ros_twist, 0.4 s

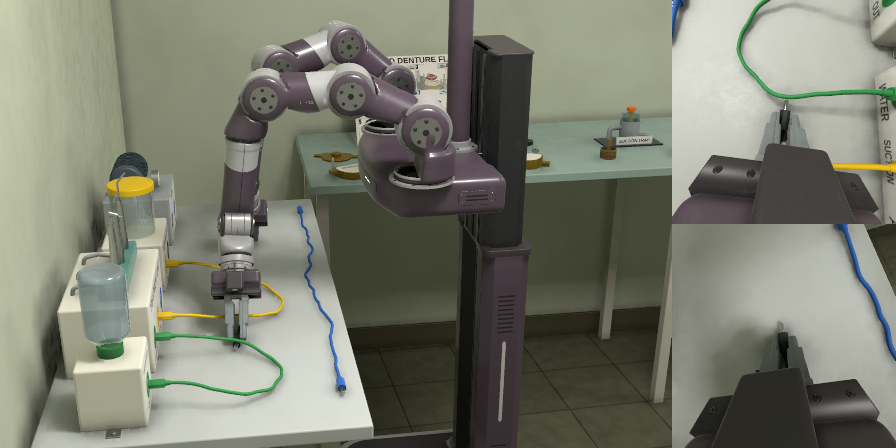R 402 -228 19, -6 -60 -80, -100 8 1, 14. L 446 293 20, 5 62 -78, 100 -8 -1, 14. Base. Camera 431 1860 843, -11 -93 -36, -99 12 -2

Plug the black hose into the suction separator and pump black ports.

right_twist: {linear: {x: -0.024, y: 0.000, z: 0.064}, angular: {x: 0.00, y: 0.00, z: 0.04}}
right_gripper: {position: 0.000}
left_twist: {linear: {x: -0.023, y: -0.010, z: 0.063}, angular: {x: 0.00, y: 0.00, z: -0.02}}
left_gripper: {position: 0.000}
cmd_vel: {linear: {x: 0.000, y: 0.000}, angular: {z: 0.000}}
